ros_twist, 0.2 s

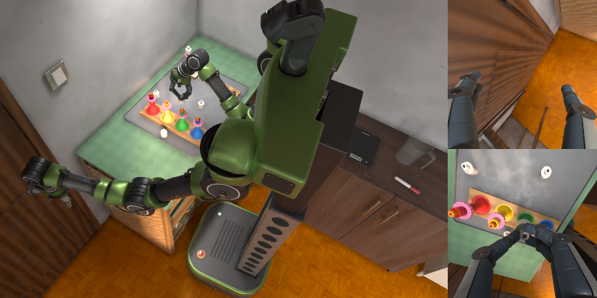R 479 -283 207, 1 0 -100, -94 -33 -1, 4, tips 0 -10 146, 12 11 147, -12 11 147. L 707 354 145, 47 10 -88, -86 -18 -48, 126, tips 0 75 145, 12 -74 147, -12 -74 147. Base. Camera 4 596 1325, 14 -53 -84, -92 -39 9

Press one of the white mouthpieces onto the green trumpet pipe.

right_twist: {linear: {x: -0.051, y: 0.085, z: 0.000}, angular: {x: 0.00, y: 0.00, z: 0.00}}
right_gripper: {position: 0.000}
right_thumb: {thumb_x: 0.000, thumb_y: 0.000, thumb_z: 0.000}
right_index: {index_x: 0.000, index_y: 0.000, index_z: 0.000}
right_middle: {middle_x: 0.000, middle_y: 0.000, middle_z: 0.000}
left_twist: {linear: {x: 0.000, y: 0.002, z: -0.001}, angular: {x: 0.00, y: 0.00, z: 0.00}}
left_gripper: {position: 0.126}
left_thumb: {thumb_x: 0.000, thumb_y: 0.000, thumb_z: 0.000}
left_index: {index_x: 0.000, index_y: 0.000, index_z: 0.000}
left_middle: {middle_x: 0.000, middle_y: 0.000, middle_z: 0.000}
cmd_vel: {linear: {x: 0.000, y: 0.000}, angular: {z: 0.00}}
